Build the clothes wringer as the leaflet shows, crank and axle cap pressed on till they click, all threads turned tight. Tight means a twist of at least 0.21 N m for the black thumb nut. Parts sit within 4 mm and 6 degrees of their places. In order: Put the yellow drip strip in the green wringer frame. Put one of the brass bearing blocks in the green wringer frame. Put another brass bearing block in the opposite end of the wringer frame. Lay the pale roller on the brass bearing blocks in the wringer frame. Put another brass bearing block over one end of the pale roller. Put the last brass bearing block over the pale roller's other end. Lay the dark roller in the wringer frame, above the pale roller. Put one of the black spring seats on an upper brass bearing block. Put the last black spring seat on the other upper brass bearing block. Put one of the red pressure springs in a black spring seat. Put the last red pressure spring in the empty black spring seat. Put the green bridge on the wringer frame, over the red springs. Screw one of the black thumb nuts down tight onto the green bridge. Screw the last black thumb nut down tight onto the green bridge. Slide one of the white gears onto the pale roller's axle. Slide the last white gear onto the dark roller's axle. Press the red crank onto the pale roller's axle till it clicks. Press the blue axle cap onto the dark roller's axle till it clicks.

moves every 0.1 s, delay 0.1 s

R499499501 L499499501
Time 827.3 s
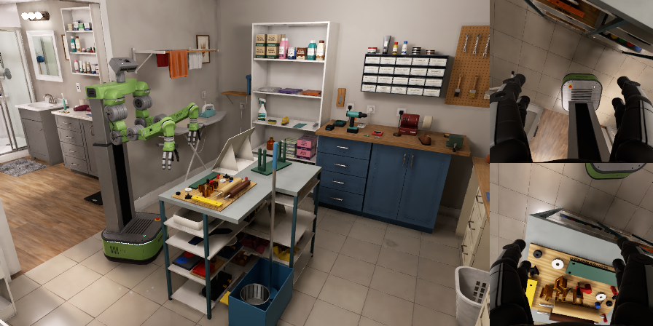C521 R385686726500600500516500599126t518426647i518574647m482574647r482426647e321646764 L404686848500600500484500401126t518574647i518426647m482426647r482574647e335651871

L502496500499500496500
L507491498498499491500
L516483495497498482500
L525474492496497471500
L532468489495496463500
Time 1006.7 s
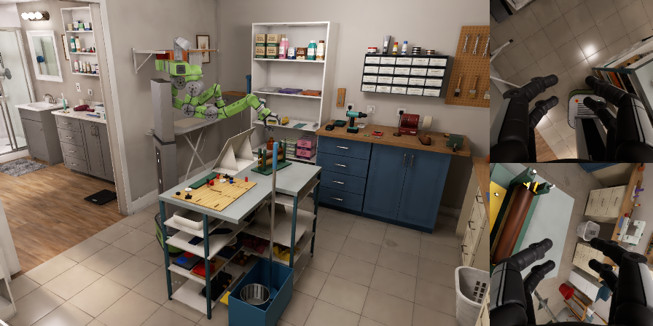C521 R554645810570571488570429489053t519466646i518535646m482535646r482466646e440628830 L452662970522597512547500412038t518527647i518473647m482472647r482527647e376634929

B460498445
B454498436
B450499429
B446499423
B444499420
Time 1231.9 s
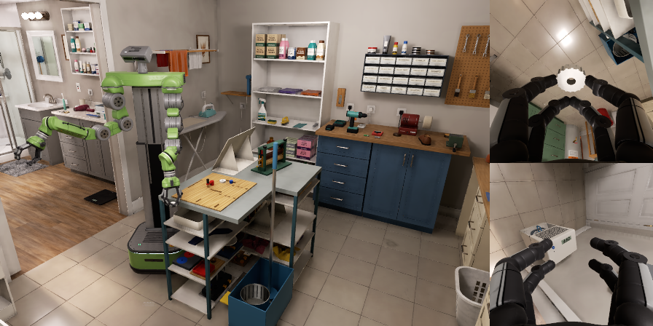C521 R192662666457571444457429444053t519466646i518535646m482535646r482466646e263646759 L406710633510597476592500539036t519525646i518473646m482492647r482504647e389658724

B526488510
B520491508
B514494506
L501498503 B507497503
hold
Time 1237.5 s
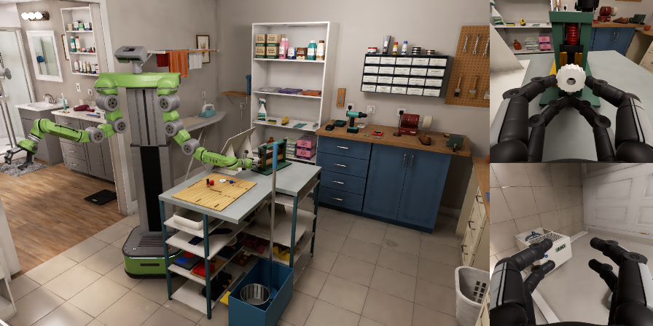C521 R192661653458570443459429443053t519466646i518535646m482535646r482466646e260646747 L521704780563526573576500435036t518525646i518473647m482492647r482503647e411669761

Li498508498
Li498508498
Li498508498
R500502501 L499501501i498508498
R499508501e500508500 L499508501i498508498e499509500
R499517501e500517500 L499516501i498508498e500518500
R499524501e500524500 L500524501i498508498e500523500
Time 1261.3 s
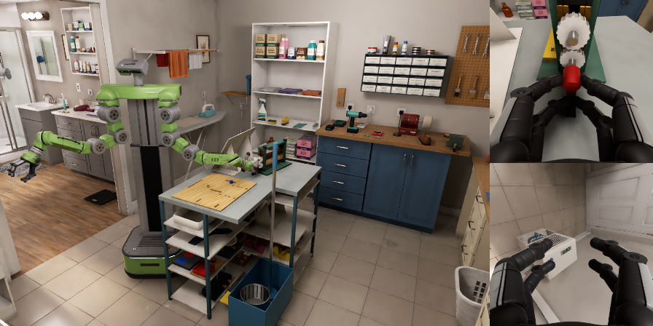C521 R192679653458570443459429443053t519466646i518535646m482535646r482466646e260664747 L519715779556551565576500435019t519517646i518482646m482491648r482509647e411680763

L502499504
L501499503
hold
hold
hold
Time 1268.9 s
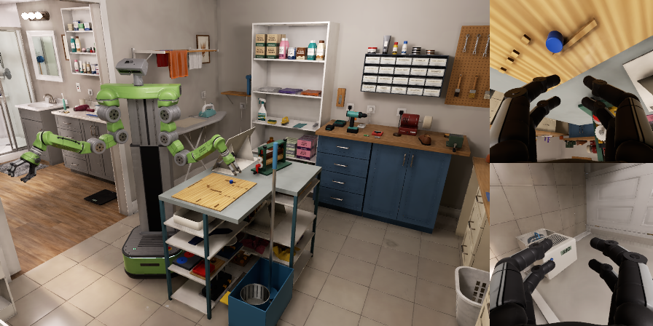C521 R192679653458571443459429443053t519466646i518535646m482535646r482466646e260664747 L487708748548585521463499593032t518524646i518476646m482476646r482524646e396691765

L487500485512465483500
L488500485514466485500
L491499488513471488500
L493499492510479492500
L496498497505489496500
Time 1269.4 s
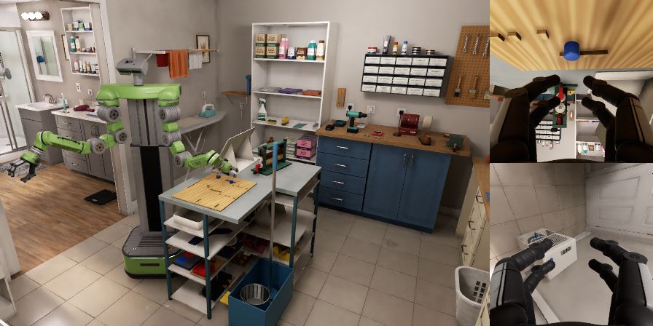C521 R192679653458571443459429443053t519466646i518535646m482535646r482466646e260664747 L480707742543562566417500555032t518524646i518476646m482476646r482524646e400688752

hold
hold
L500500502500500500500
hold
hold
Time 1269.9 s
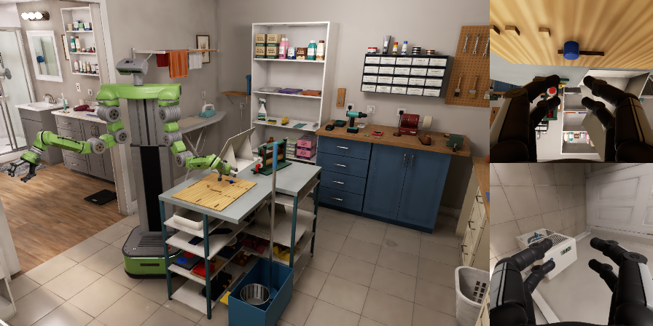C521 R192679653458570443459429443053t519466646i518535646m482535646r482466646e260664747 L479707741539557573412500547032t518524646i518476646m482476646r482524646e402686749

L501503501
L501508501499500501500
L501515501
L500520501
L500520501
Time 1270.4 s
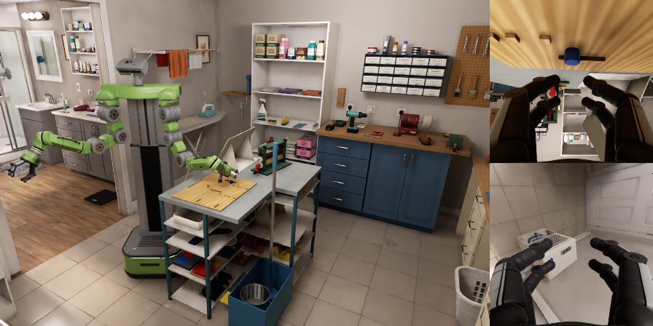C521 R192679653458571443459429443053t519466646i518535646m482535646r482466646e260664747 L480712741538557572411500546032t518524646i518476646m482476646r482524646e402688749

L500516500
L500510500
L499506501
hold
Lt500498500i500502500m500502500r500498500
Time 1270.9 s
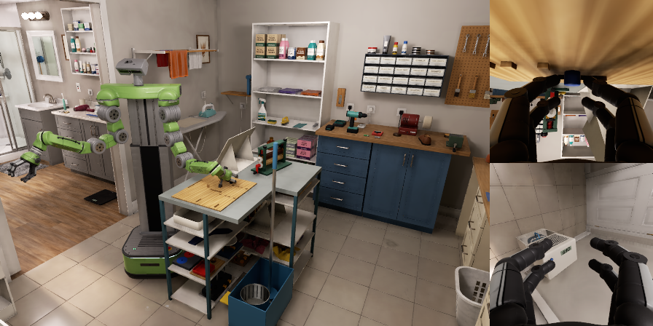C521 R192679653458571443459429443053t519466646i518535646m482535646r482466646e260664747 L480718741538557572411500547032t518524646i518476646m482476646r482524646e402689750

Lt500496500i500504500m500504500r500496500
Lt500496500i500504500m500504500r500496500
Lt500496500i500504500m500504500r500496500
Lt500496500i500504500m500504500r500496500
Lt500496500i500504500m500504500r500496500
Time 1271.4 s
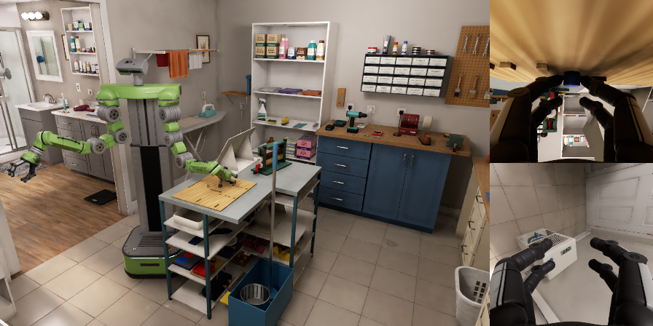C521 R192679653458571443459429443053t519466646i518535646m482535646r482466646e260664747 L480718741538558572412500547023t518519646i518480646m482480646r482520646e402689750

Lt500496500i500505500m500504500r500496500
Lt500501500i500499500m500504500r500496500
Li500499500m500504500r500496500
Lm500504500r500496500
L500500501500499500500m500504500r500496500
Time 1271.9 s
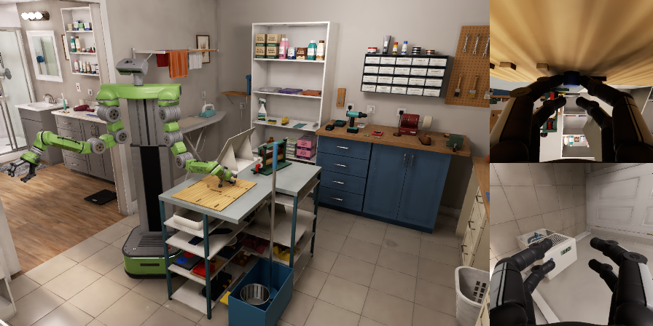C521 R192679653458571443459429443053t519466646i518535646m482535646r482466646e260664747 L480718741538558572412500547023t518519647i518480647m482486646r482514646e402689750

Lm500504500r500496500
Lm500505500r500496500
Lm500505500r500496500
Lm500505500r500495500
Lm500505500r500495500
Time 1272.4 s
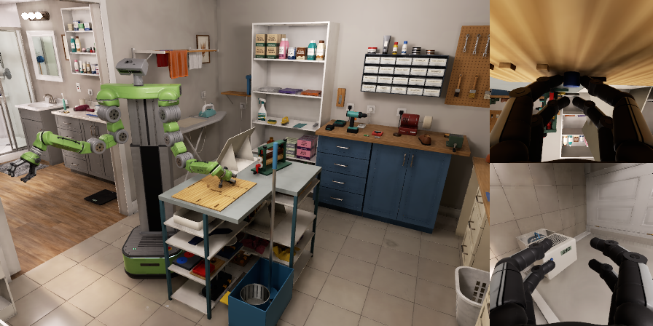C521 R192679653458571443459429443053t519466646i518535646m482535646r482466646e260664747 L480718741537558573411500546023t518519647i518480647m482492647r482509646e402689750

Lt500497499i500505498m500504498r500497498
Lt500490497i500515495m500512494r500488494
Lt500495500i500505500m500502500r500497500
Lt500496498i500506498m500508497r500492497
Lt500490496i500515494m500516492r500484492
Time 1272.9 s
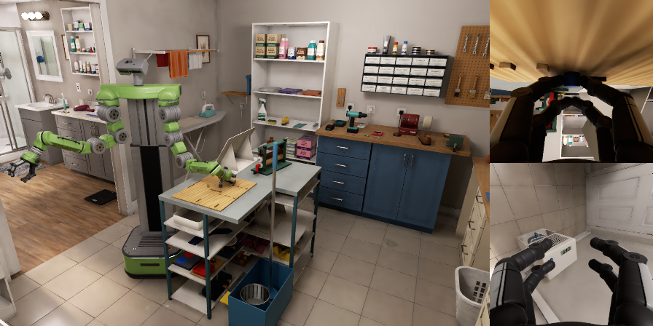C521 R192679653458571443459429443053t519466646i518535646m482535646r482466646e260664747 L480718741537558573411500546018t518517647i518483646m482494646r482507646e402689750

Lt500485493i500523489m500524486r500477487
L500499501m500523487
L500497501t500484493i500521491m500523487
L500494501
L500488501
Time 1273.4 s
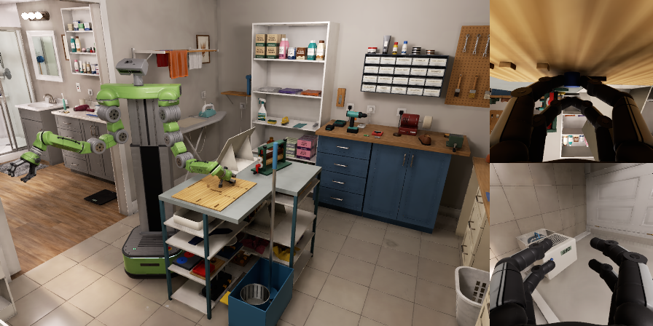C521 R192679653458571443459429443053t519466646i518535646m482535646r482466646e260664747 L480717741537558573411500546017t518517646i518484645m482495646r482506646e402688750

L500481501499501501500
L501476503498505502500
L503475506496511503500
L507481511493520506500
L511486515490529509500
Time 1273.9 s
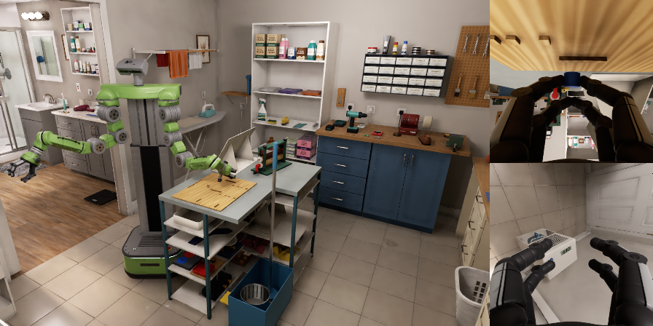C521 R192679653458571443459429443053t519466646i518535646m482535646r482466646e260664747 L481708742541561568415499553017t518517646i518484645m482495646r482506646e401688751

L513490517489534511500
L514491518489536513500
L515493518491537515500
L516493517493538516500
L516494516495538517500
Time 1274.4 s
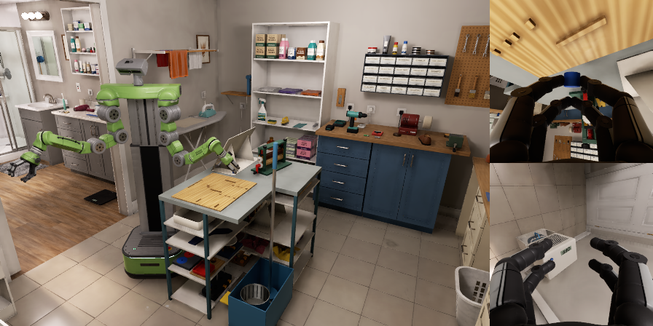C521 R192679653458571443459429443053t519466646i518535646m482535646r482466646e260664747 L488703749553582521465499594017t518517646i518484645m482495646r482506646e396690766

L517494516497538517500
L517493516500538517500
L517494516503538517500
L517494516505538517500
L517494516507538516500
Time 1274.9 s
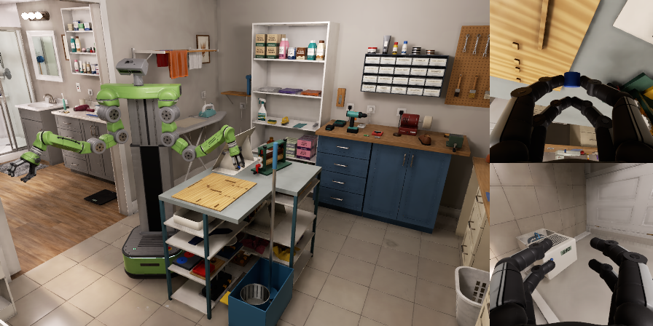C521 R192679653458571443459429443053t519466646i518535646m482535646r482466646e260664747 L496701756531595492525499597017t518517646i518484645m482495646r482506646e411682770

L517495515509538514500
L516497514511538513500
L515500513513538512500
L514502513515538510500
L514504513516538507500
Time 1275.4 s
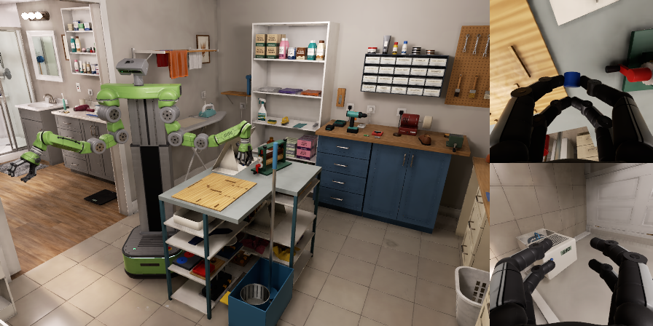C521 R192679653458570443459429443053t519466646i518535646m482535646r482466646e260664747 L504700764499600501584501554017t518517646i518484645m482495646r482506646e433657769

L514504513517538505500
L513504513518538502500
L513504514518538500500
L512505514518538498500
L512506513517537496500
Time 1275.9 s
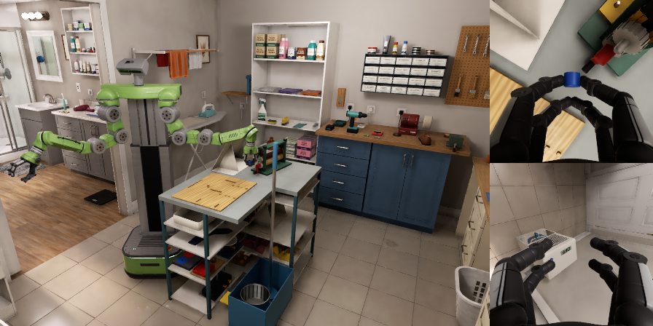C521 R192679653458570443459429443053t519466646i518535646m482535646r482466646e260664747 L512701772503595531599500490017t518517646i518484645m482495646r482506646e434655764

L511508513516536493500
L510509513514534492500
L507508510511526493500e473522505
L505506507507517495500e481513504
L502503504503508497500
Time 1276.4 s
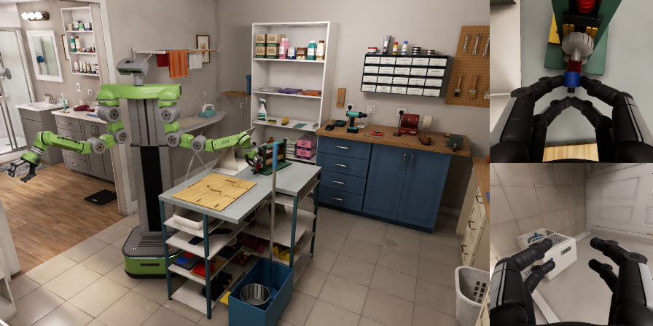C521 R192679653458570443459429443053t519466646i518535646m482535646r482466646e260664747 L518705778534584543579500438017t518517646i518484645m482495646r482506646e422666766

L500501502501503499500
hold
hold
hold
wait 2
L499500501i500520492
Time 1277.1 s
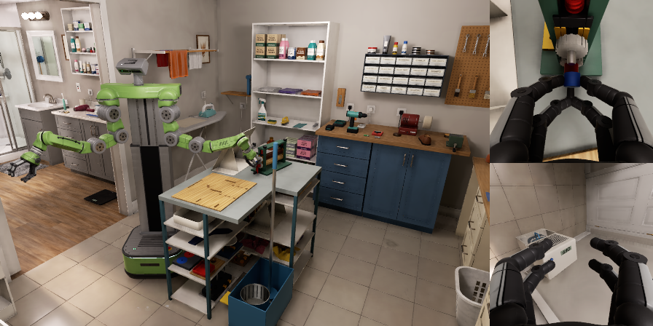C521 R192679653458570443459429443053t519466646i518535646m482535646r482466646e260664747 L519706778537582543576500435017t518517646i518484645m482495646r482506646e421667766

hold
hold
hold
L499496502
L500492503500500499500
L501490504501500499500
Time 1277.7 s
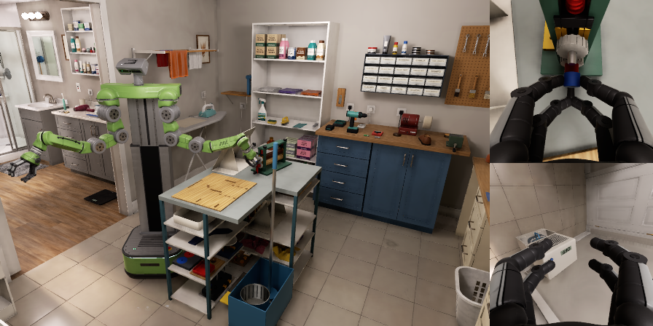C521 R192679653458570443459429443053t519466646i518535646m482535646r482466646e260664747 L519705778537582543576500435017t518517646i518484646m482495646r482506646e421667766

L502490506
L504493506
L504496506
L503499505
hold
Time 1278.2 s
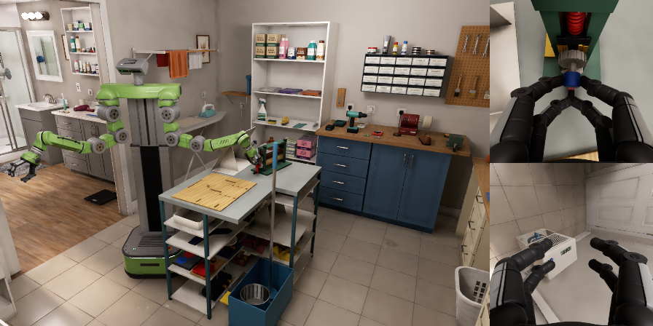C521 R192679653458571443459429443053t519466646i518535646m482535646r482466646e260664747 L521702781538582544576500435017t518517646i518484646m482495646r482506646e422665766

hold
L500499502
hold
hold
L500499502t500481491i500525489m500527484r500473484
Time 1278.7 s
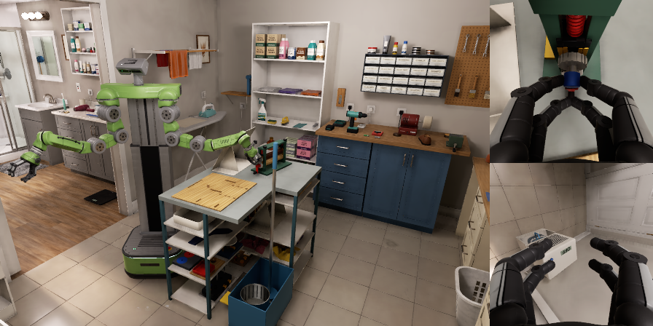C521 R192679653458570443459429443053t519466646i518535646m482535646r482466646e260664747 L521702781538582544576500435017t518517646i518484646m482495646r482506646e423665767

L501499504t500471484i500538478m500539471r500461471
L504499506t500469482i500541474m500541467r500459467
L505499508m500541466r500459467
L506499508t501470482
L505499507i500542474r500459467
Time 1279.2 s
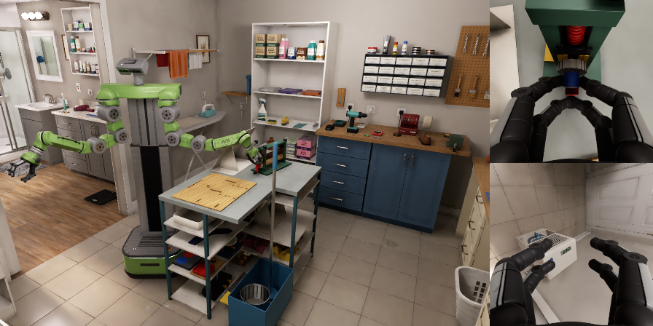C521 R192679653458570443459429443053t519466646i518535646m482535646r482466646e260664747 L523702784537582544576500435015t518515645i518484645m482496646r482505646e425665767

L504499507
L505499509
L507499510
L507499511
L507499511t500471484i500543473
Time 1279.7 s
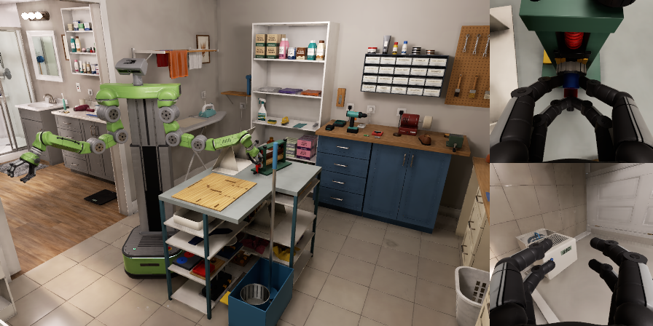C521 R191680653458571443458429443053t519466646i518535646m482535646r482466646e260664747 L524702784537582544576500434015t518515645i518484645m482496646r482505646e426664768

L508499511
hold
hold
hold
L506499510
L505499509
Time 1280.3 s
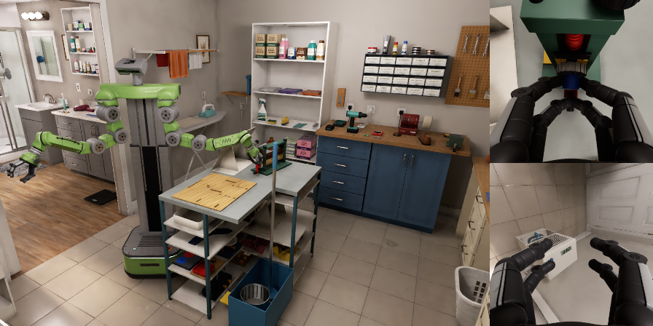C521 R191680653458571443458429443053t519466646i518535646m482535646r482466646e260664747 L524702784537582544576500435015t517515645i518484645m482496646r482505646e426664768

L503499506
L501499504
L499498501
L497498500
L496498498
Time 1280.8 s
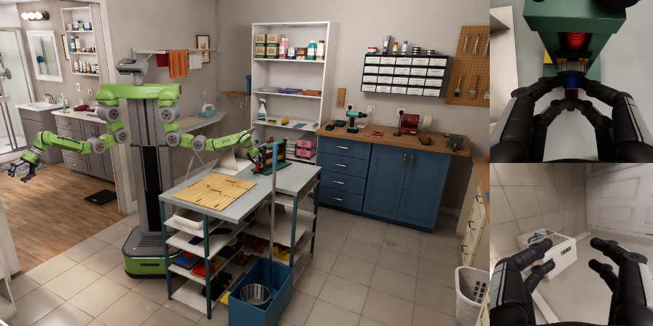C521 R192679653458570443459429443053t519466646i518535646m482535646r482466646e260664747 L523702784538582544576500435015t517515645i518484646m482496646r482505646e425665768

L495498498
L495498497
hold
hold
hold
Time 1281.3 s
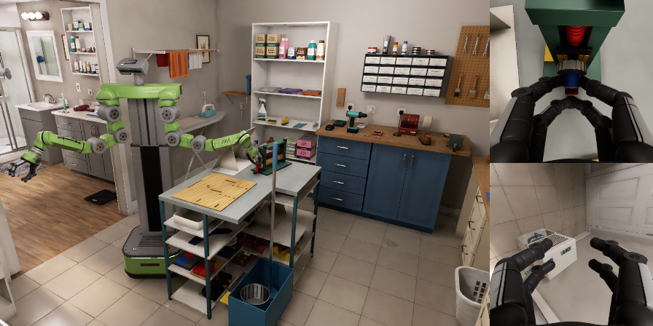C521 R192679653458570443459429443053t519466646i518535646m482535646r482466646e260664747 L523702783538582544576500435015t518515645i518484646m482496646r482505646e424665767

hold
L499498501
L501499503t500477488i500534481m500533477r500467477
L501499503t500492497i500513495m500513494r500487494
Lt500501500i500500501m500499500r500501500
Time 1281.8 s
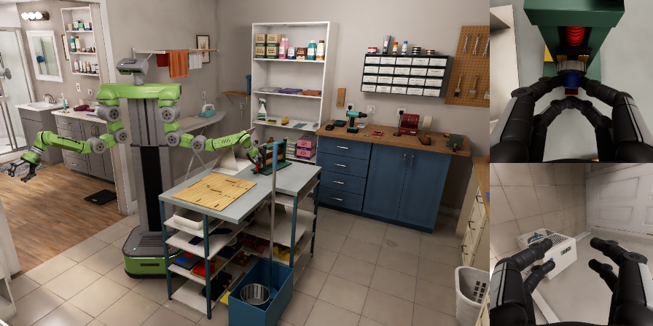C521 R192679653458571443459429443053t519466646i518535646m482535646r482466646e260664747 L523702783537582544576500435016t518516645i518484646m482495646r482505646e425665767

Lt500501500i500499500
Lt500501500i500499500m500499500r500501500
Lt500501499i500498499m500499499r500501499
Lt500505500i500495500m500494500r500506500
Lt501512500i500490500m500484500r500516500
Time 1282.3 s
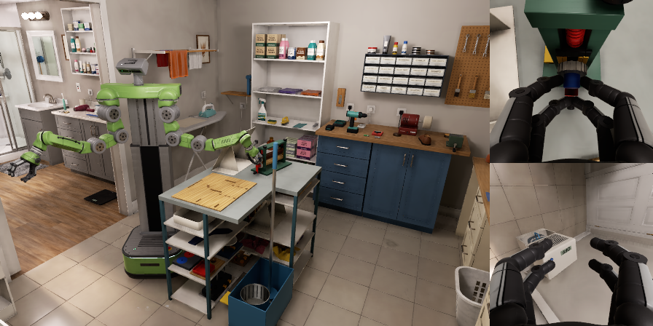C521 R192679653458570443459429443053t519466646i518535646m482535646r482466646e260664747 L523702783538582544576500435023t518520645i518480646m482492646r482509646e425665767

L499499501t501510501i500493500m500483500r500516500
Lt501504501i500497500r500512500
Lt500498501i500501500m500494500
L496499498t500496500
L492497493t500497500
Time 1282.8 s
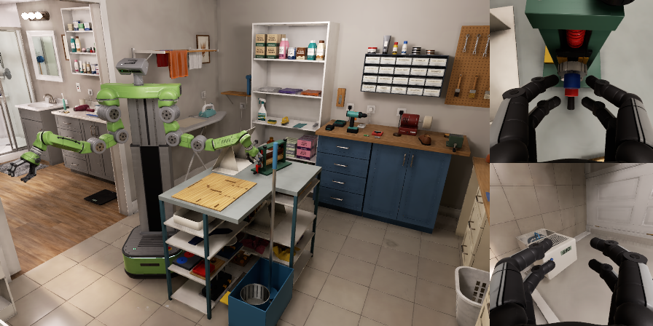C521 R192679653458570443459429443053t519466646i518535646m482535646r482466646e260664747 L523702783538582544576500435036t518526647i518475646m482476646r482525646e424665767

L487488486
L483476482
L482463482
L484456484t500503500i500497500m500496500r500503500
L489462489t500509500i500491500m500491500r500509500
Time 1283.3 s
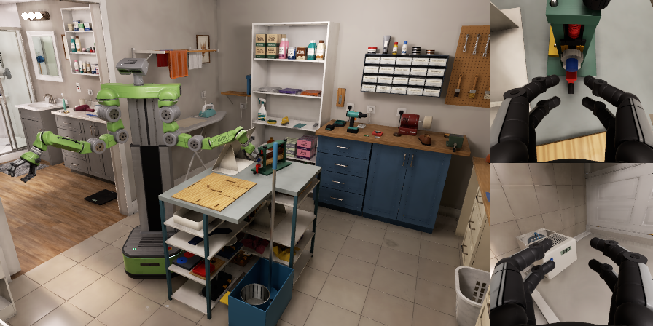C521 R192679653458571443459429443053t519466646i518535646m482535646r482466646e260664747 L516691775538581544575500434034t519525646i518475646m482475646r482525646e420663765

L493475494t500514500i500486500m500486500r500514500
L497488498t500515500i500485500m500485500r500515500
hold
hold
hold
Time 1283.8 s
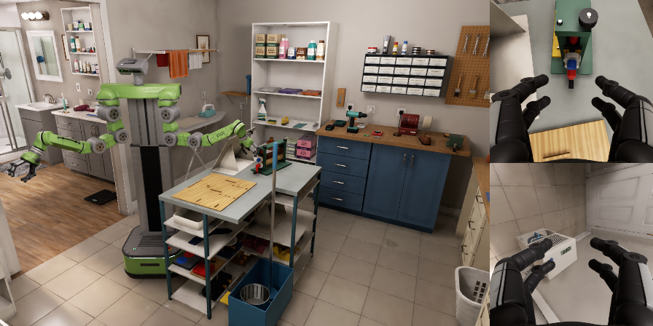C521 R192679653458570443459429443053t519466646i518535646m482535646r482466646e260664747 L514682773538582544576500435069t519543647i518458646m482458646r482542646e420658763

hold
hold
hold
hold
hold
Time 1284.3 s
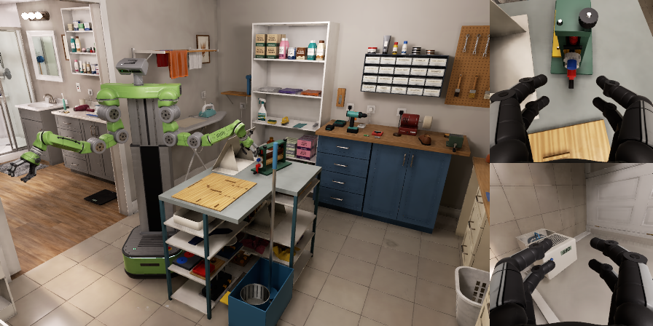C521 R192679653458570443459429443053t519466646i518535646m482535646r482466646e260664747 L514682773538582544576500435069t519543647i518457646m482458646r482543646e420658763

hold
hold
hold
hold
hold
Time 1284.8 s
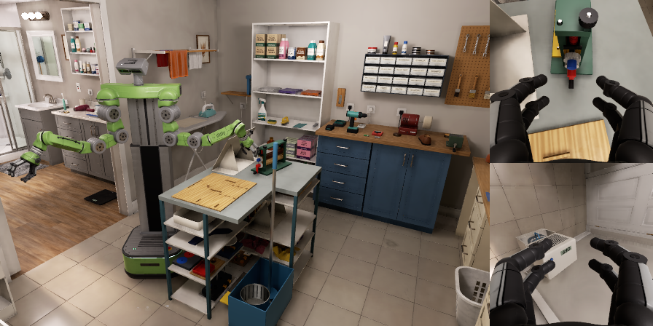C521 R192679653458570443459429443053t519466646i518535646m482535646r482466646e260664747 L514682773538582544576500435069t519543647i518457646m482458646r482543646e420658763

done
